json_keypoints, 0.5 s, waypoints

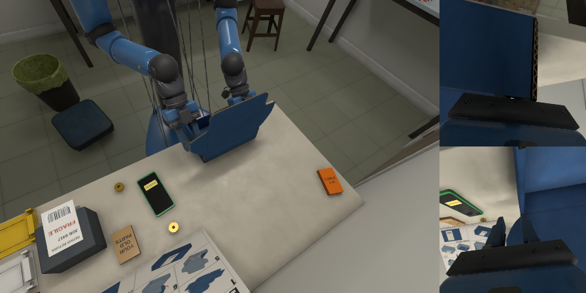R 470 -136 901, 65 0 -76, -2 100 -1, 34. L 468 98 830, 70 0 -72, 0 100 0, 13. Base. Camera 773 -260 1453, -40 30 -87, 51 86 6
{"right": {"points": [392.6, -136.3, 992.7, 470.7, -162.7, 901.5, 469.7, -109.2, 900.8]}, "left": {"points": [383.9, 97.9, 916.3, 467.8, 114.5, 830.5, 467.8, 81.4, 830.5]}, "base": [0.0, 0.0, 0.000]}

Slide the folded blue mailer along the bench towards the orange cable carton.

{"right": {"points": [472.4, -250.9, 1012.8, 510.6, -302.5, 898.8, 503.7, -198.2, 897.1]}, "left": {"points": [463.9, 98.4, 916.1, 548.5, 108.7, 831.1, 548.6, 88.6, 831.1]}, "base": [0.1, 0.0, 0.000]}
